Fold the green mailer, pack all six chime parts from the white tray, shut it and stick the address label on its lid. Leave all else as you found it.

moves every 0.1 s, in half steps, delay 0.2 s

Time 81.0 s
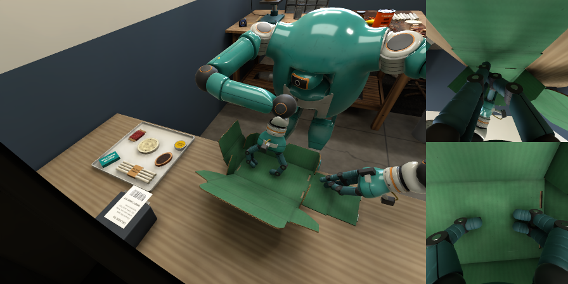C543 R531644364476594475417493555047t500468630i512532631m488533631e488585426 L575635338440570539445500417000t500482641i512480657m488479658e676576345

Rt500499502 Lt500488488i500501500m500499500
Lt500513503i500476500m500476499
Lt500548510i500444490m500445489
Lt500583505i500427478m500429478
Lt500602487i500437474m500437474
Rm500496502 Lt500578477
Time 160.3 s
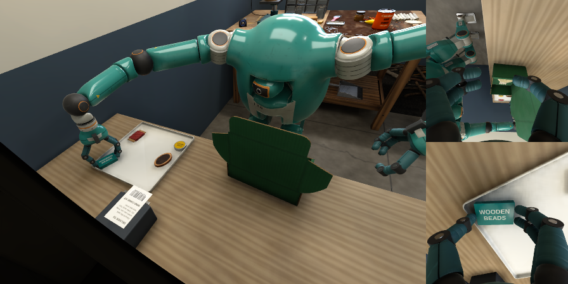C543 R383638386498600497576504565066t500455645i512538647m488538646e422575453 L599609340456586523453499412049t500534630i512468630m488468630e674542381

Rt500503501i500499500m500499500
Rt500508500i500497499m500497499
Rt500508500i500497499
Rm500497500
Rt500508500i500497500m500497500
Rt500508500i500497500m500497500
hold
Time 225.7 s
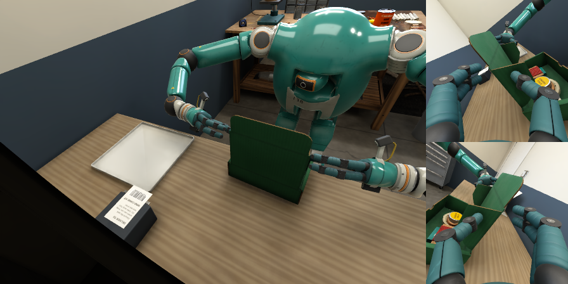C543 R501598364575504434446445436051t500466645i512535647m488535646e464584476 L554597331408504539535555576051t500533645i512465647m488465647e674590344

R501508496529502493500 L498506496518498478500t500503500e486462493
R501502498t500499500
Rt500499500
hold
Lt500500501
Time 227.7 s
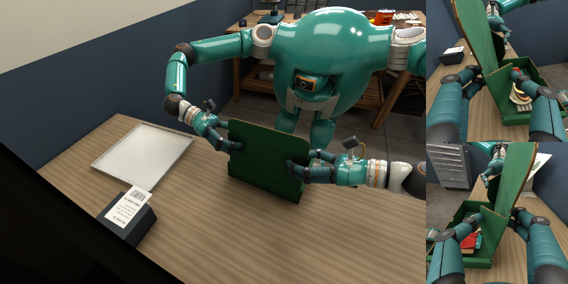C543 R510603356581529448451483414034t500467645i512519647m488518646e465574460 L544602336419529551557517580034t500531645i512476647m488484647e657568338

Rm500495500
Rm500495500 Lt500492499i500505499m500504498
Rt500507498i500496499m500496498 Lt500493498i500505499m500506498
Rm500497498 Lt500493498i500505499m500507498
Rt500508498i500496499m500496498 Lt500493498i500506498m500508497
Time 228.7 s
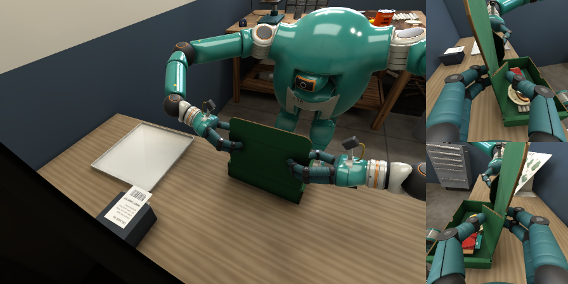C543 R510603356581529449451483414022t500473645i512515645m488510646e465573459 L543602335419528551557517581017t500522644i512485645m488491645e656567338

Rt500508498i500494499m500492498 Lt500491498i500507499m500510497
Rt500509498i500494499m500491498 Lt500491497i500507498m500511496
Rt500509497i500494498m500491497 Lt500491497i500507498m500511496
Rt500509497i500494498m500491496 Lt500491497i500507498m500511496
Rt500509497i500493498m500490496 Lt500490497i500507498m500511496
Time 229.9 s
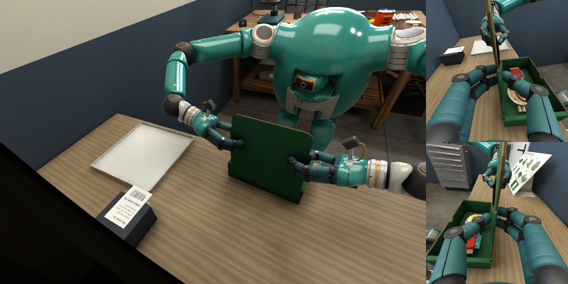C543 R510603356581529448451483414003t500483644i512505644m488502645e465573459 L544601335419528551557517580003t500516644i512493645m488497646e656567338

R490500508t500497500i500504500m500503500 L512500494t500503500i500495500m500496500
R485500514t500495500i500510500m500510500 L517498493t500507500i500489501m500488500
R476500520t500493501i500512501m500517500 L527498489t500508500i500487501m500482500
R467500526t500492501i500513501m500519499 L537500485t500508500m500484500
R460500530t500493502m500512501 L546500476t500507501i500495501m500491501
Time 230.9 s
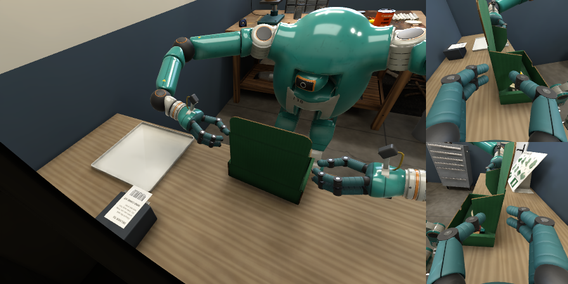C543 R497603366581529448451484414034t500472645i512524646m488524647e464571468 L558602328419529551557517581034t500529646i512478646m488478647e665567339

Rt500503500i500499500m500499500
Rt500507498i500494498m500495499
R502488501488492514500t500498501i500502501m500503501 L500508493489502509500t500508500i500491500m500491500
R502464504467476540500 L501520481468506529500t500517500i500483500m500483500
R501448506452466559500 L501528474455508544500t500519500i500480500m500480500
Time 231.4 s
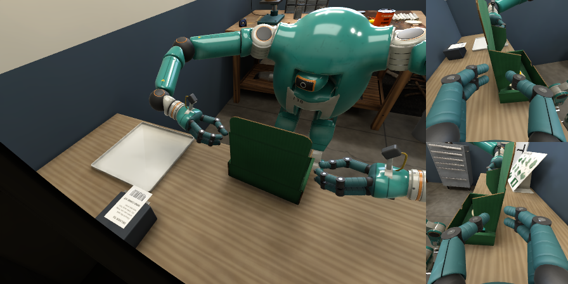C543 R496603366581529449451484414024t500479645i512520646m488520646e464571468 L558602328419529551557517581029t500524646i512478646m488478647e666567339

R502444508448464564500t500499501 L501530471450510548500t500514500
R503446509448464564500 L497532473449510550500
R502446508447464563500 L490532479449510550500i500497500
R505446506448460564500 L484534489451510546500
R509446504452458566500 L477532498453508543500
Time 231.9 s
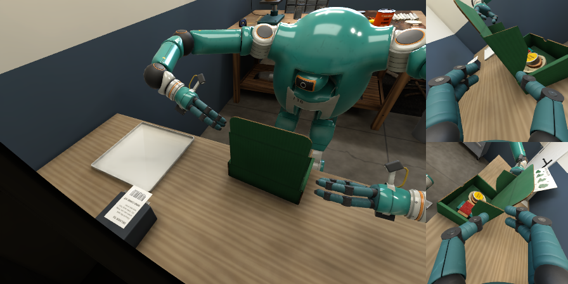C543 R497591368574550455498435424027t500477645i512521647m488522647e464563468 L558608321414516549546566559068t500543646i512458647m488458647e664580339

R517450497459456566500 L467532509454508541500
R526456487469456566500 L456530518458508539500
R540462474478456567500 L449524525469506530500
R549468464485454570500 L444514532481504516500
R557470459491452572500e534454402 L442506535491500506500
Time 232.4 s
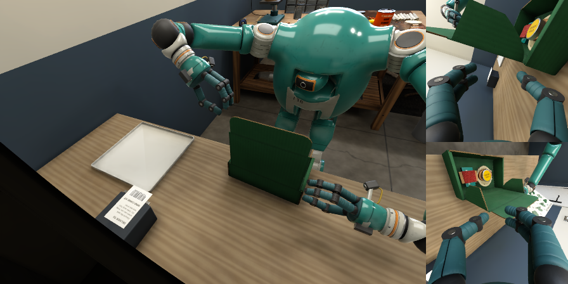C543 R500577367554573457566432468027t500477646i512521647m488522647e465556464 L550617322415502552515597520069t500544646i512457647m488458647e652596342

R560470459494452576500e546448398 L439500538498500503500
R561476457493448573500e555454399 L452500530
R564486454498442567500e563458405 L477502516
R567494449501438559500
R574504446507432549500 L501498498
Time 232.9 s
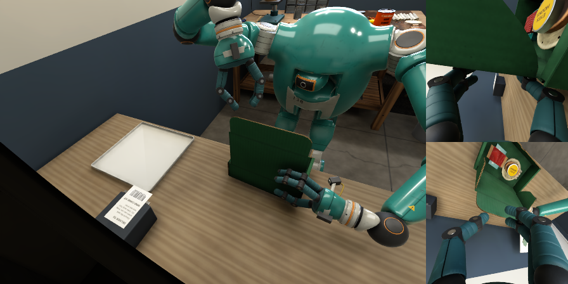C543 R514569357513593466599492514027t500477646i512521647m488522647e476545438 L535619331416499554507599511069t500544646i512457647m488457647e642600343

R575512445514428546500
R575516445515426545500
R560512459512442532500
R530506482506472516500
R505502496
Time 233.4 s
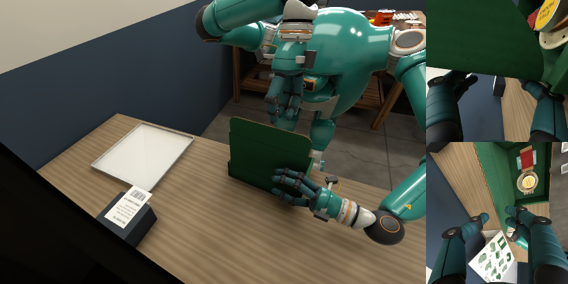C543 R533570342487595473563529572027t500477646i512521647m488522647e498538413 L534619331416500554507599511069t500544646i512457647m488457647e642600343

hold
hold
hold
R498516492505498496500
R497534483510496492500
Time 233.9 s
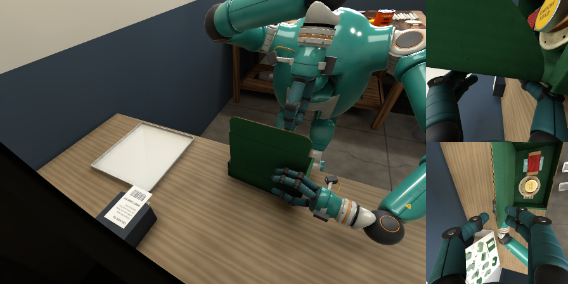C543 R537571339483595474551531580027t500477646i512521647m488522647e503538410 L534619331416500554507599511069t500544646i512457647m488457647e642600343

R500544486510498492500
R500542493510500492500
R500526500
hold
hold
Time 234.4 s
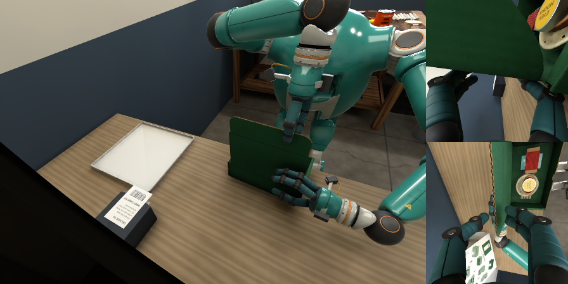C543 R537580337489598481551522583027t500477646i512521647m488522647e503542407 L534619331416500554507599511069t500544646i512457647m488457647e642600343

hold
hold
hold
R498498499
hold
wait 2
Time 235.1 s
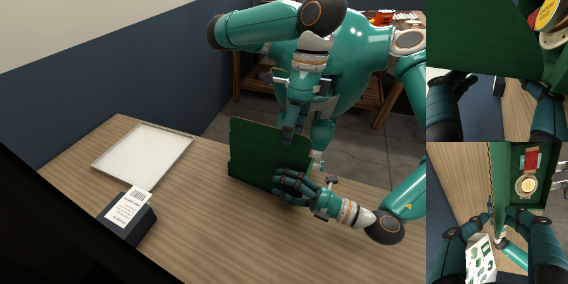C543 R537581337489598482551521583027t500477646i512521647m488522647e503543407 L534619331416500554507599511069t500544646i512457647m488457647e642600343

Rt500505500i500494500m500495500
hold
Rt500505500m500495500
Rt500505500i500494500m500495500
Rt500505500i500494500m500495500
Rt500505500i500494500m500495500
Rt500505500i500494500m500495500
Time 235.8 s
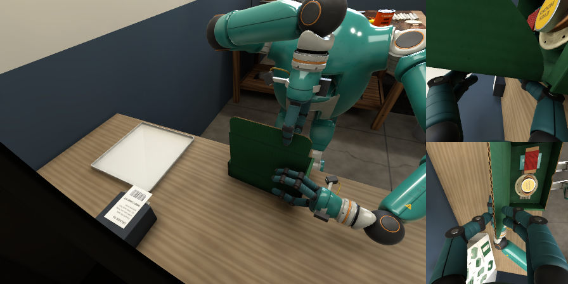C543 R537581337489598482551521583014t500484646i512515647m488516647e503543407 L534619331416500554507599511069t500544646i512457647m488457647e642600343

Rt500505500i500494500m500495500
Rt500505500i500494500m500495500
Rt500505500i500498499m500495500
R503502507491500506500t500500499m500495500 L502500501
R509504518477500516500t500507497i500492497m500496498 L502500504
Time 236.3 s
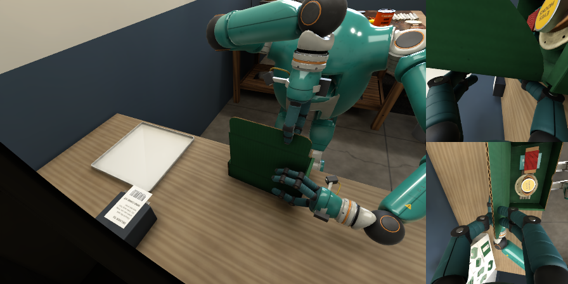C543 R537581337489598482551521583002t500489646i512508648m488510647e503543407 L534619331416500554507599511069t500544646i512457647m488457647e642600343

R513508526465500522500t500519489i500483492m500487493 L502500504497498501500
R513514524460500526500t500531481i500476487m500480488 L502500504
R510518521458500525500t500533478i500475486m500478487 L504500505
R509522518458500525500m500480489 L503500502
R506528516460500526500 L503502502499500502500
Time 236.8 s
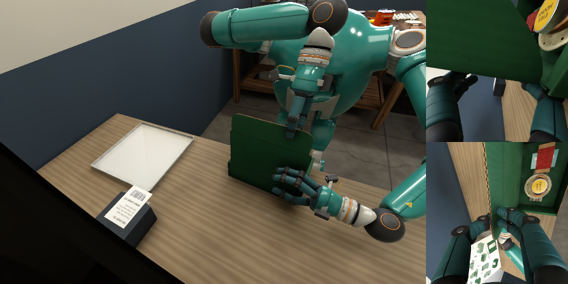C543 R539581341475588459546548575000t500490645i512506646m488506645e498541412 L535618332415500553506599510069t500544646i512457647m488457647e644600343

R504536515463500525500t500532479 L502502504
R504542515463500525500i500477488e510514485 L502502504
R504546512464502524500e520514478 L501500503497500501500
R500544510465502522500e532504476 L501500503
R500544510468500522500e543492474 L502500504e508494498
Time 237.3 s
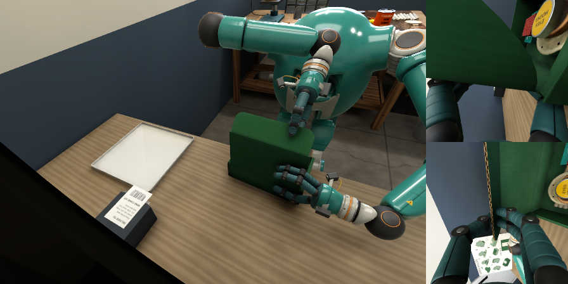C543 R542586345456553428528585545000t500491645i512505646m488505645e499543410 L536619334415500553506599509069t500544646i512457647m488457647e646600343

R498542506472502519500t500530481i500476487e549492471 L504500505499500502500e508494498
R496540502476502517500i500475486m500479488e549498471 L504500505
R494532501482502512500e538504477 L504500505497498501500
L502500504
R494508498t500527482i500473484m500476486 L501500503499500502500
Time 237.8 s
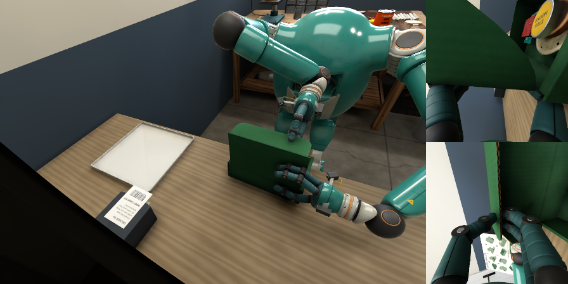C543 R544594347450524417513597521000t500493643i512506647m488507646e509541404 L537618334415500553505600509069t500544646i512457647m488457647e647599343

hold
hold
R494510498t500514493i500486493m500487494e503496499
R494514501506502499500t500500501i500499500m500499500e507492500
R496514502t500499500i500501500m500501500e507488500 L501500503497500501500i500499500
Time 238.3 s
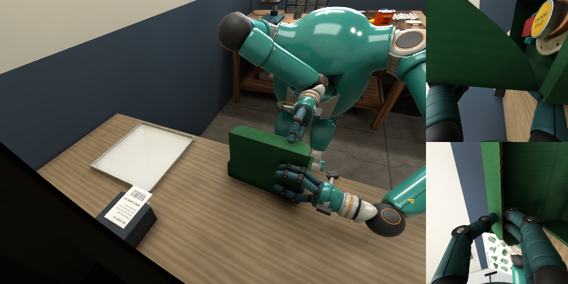C543 R544595348449520416511598517000t500494643i512507647m488507646e512542403 L537618335415500552505600508069t500544646i512458647m488457647e648599343

R496514502506502499500t500498500i500503500m500503500e507488500 L502500501
R496514502506502499500t500497499i500503499m500503499e507488500
R498512503504502498500t500492500i500511499m500508499e510488500 L501500503499500502500
R499512502504502498500t500486501i500514499m500512500e508492498
R499512504506502499500t500485501i500511499e510488500 L502500501495500504500i500499499
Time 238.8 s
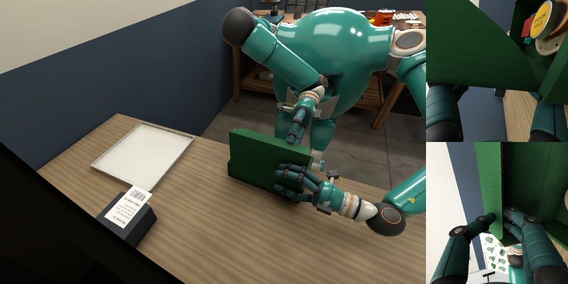C543 R544598349450523417512597520005t500488644i512510647m488510646e515538403 L537618335415500552505600507069t500544646i512457647m488457647e648599343

R506516516507502497500t500486501i500506500e518484498 L503500507483504510500
R516520530511502495500t500491501e527484497 L506500512471508517500
R522522535512502494500e523492494 L507498515464510521500
R522522535511500495500t500499501e517502493 L507500515464510521500
R518524530511500495500t500502501 L508502513467510519500
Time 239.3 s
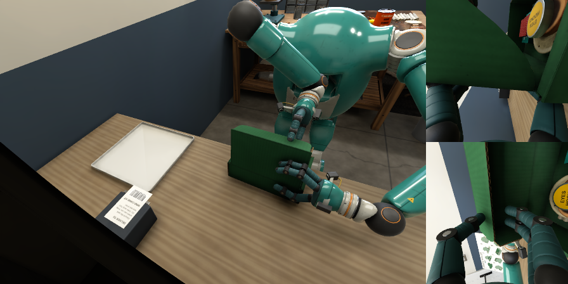C543 R547601353450529418515596525035t500470645i512522647m488522647e519535402 L537618336416501555498600496070t500544646i512456646m488457647e648600343

R514526522512502494500t500503501 L506504512470510516500i500501501
R512528518512502494500t500505500 L506506512471510514500
R512528518512502494500t500506500 L508506510471510514500i500502501
R512530518515500493500t500506500 L506508512469510513500
R510530517515500493500t500507500 L505508511469508513500i500503500
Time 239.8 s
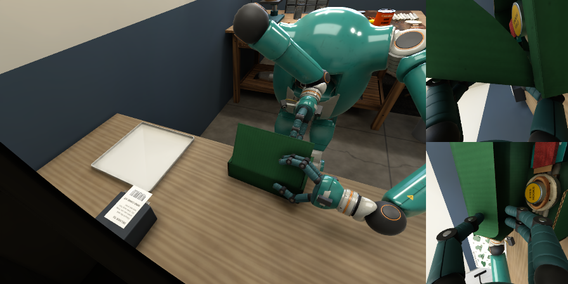C543 R552607362452539421521592533036t500469646i512522647m488522647e522538400 L539618339421505561481593468070t500544646i512455647m488457647e647600343

R508530513512502494500t500506500 L505508506472506512500i500504500
R506530509512502494500t500505500 L504510505476506510500
R507530507512500494500 L504512505477506508500i500505500
R506530509513500492500e498512499 L504512505477504508500
R506530509515502493500t500498500 L504512505476504510500i500506499
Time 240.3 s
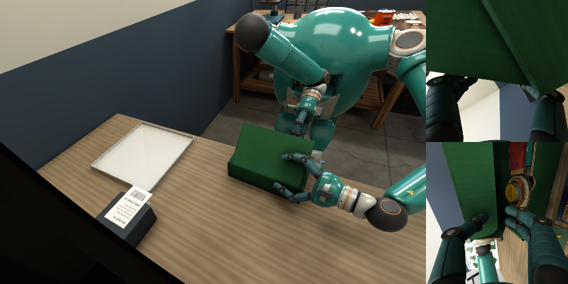C543 R556616368455550426527586543027t500478645i512522647m488522647e522543398 L540619342424512564467578446071t500544646i512454647m488457647e648599343

R504528508513502495500t500497500 L504510505479504510500i500507499
R504526505511500495500t500496500 L502512504481504506500
R502522501508500496500t500495501 L503512502484502506500i500506500
R500522500508502496500t500494501 L502512501487502505500
R500518500508502496500t500493502 L502512501488502504500i500506500
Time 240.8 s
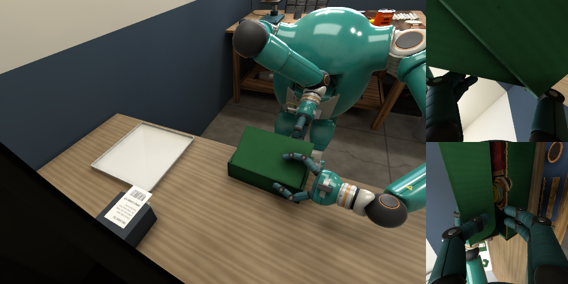C543 R557622371458559431531580551023t500480644i512520646m488519646e521546398 L541621343425518564460565435070t500544646i512456646m488457647e649599343

R500514500508502496500t500492502 L502512501488502504500
R500512500 L502514501491500503500
R498512499504500498500t500492502 L504516501491500503500
R499510497504500498500 L504516501491500503500
R499504497t500492502 L503514499i500507500
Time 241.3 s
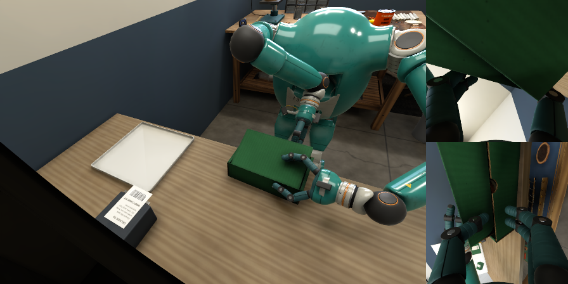C543 R558627372461565435534576556027t500477645i512522647m488522647e520549398 L541623344425521563457557430070t500544646i512456646m488457647e650599343

Rt500492502
Rt500491502
hold
R498498496 Li500508500
R504492505t500491501
R510486517e517490497 L501512498
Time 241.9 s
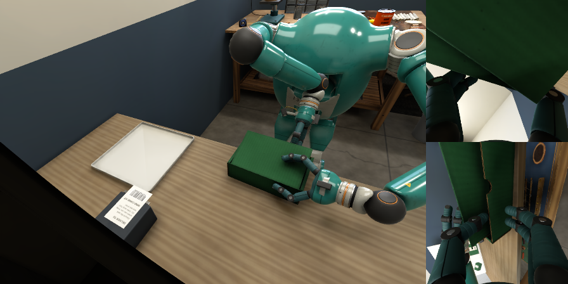C543 R559629373462567436535574557028t500476646i512522647m488522647e519550398 L541623344425521562456554428070t500544646i512456647m488457647e651600343

R514482522 L501514498
R515484520t500497501 L502516501
R508492513t500506500 L502518501497500501500
R503496502t500508499 L500516500
Rt500508499 L500516500
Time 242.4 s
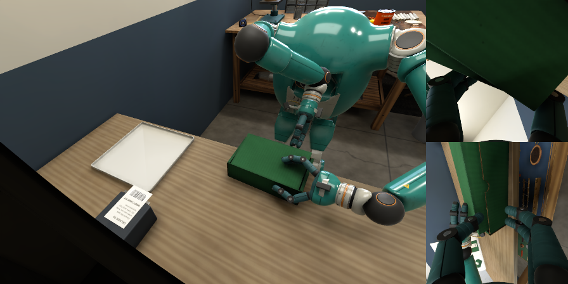C543 R562625378461567436535574557035t500469647i512522647m488522647e523548397 L542626344425522562456553428070t500545646i512458647m488457647e650600343

L501516498i500505500
L500518500t500499500
L502516501
L502512501t500498500
L500508500
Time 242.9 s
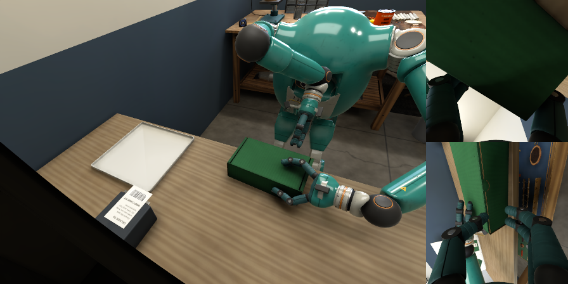C543 R562625378461567436535574557028t500477646i512522647m488522647e523548397 L542628344425522562455553428070t500545646i512458647m488457647e650601344

hold
Lt500498499i500505499
R496496502504500498500t500499500i500501500m500501500e491484506 L500504500t500499500i500503500m500504500
R480470508525502485500e437446539 L501490496i500501500m500505500
R462440513545502473500e376428580 L501470491t500500501
R436434512548500470500 L501456491493506500500t500499500i500499500m500505500
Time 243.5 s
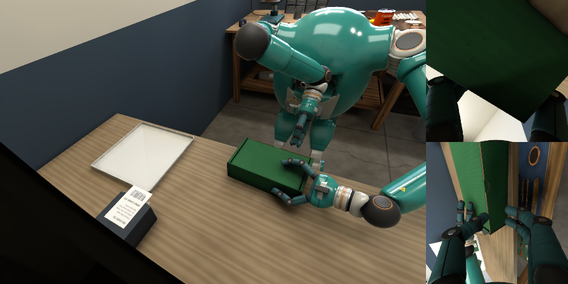C543 R561625379463570439536571560028t500477646i512522647m488522647e522547397 L542628344425522562455553428070t500545645i512458647m488459647e650602344

R409450505540498474500 L503460495486516500500t500501500i500499500m500505500
R386464499529500479500 L508462498476528503500m500505500
R375474494522500486500e399506625 L513462506464540507500m500505500
R371478489517502490500e428508611 L515464513455548505500m500505500
R372480482512506494500e450512590 L519466515452552506500m500505500
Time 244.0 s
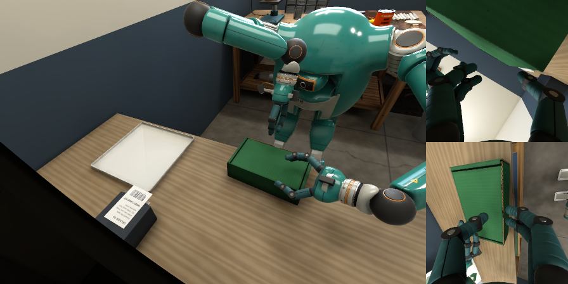C543 R534610381482594471549534580029t500476646i512523647m488523647e481537433 L544617344438533571440538430066t500545646i512458647m488466647e645592341

R376486468503514502500e470510557 L519468515452552506500m500505500
R383490451494522513500 L516470516452550506500m500505500
R388492437486530520500 L510470514452552506500m500505500
R390494431484534523500 L502476511451552505500m500505500
R391496429483534525500 L492480509451552505500m500505500
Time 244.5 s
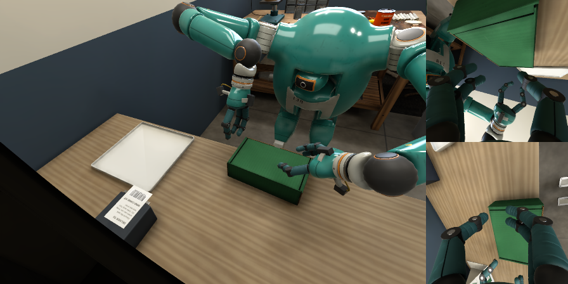C543 R503607372477594475559534573029t500476646i512523647m488523647e474539447 L549610347467561572412508453063t500545646i512458647m488473647e636579339

R391498429480536525500e511508466 L481482506452552506500m500505500
R391500429480536525500e515512457 L472486502452552506500m500505500
R392504428480534525500e519518448 L464488499451550505500m500505500
R390510426480534525500e522526444 L462492498451550505500m500505500
R393510426480534525500e530532433 L464492499452552506500m500505500
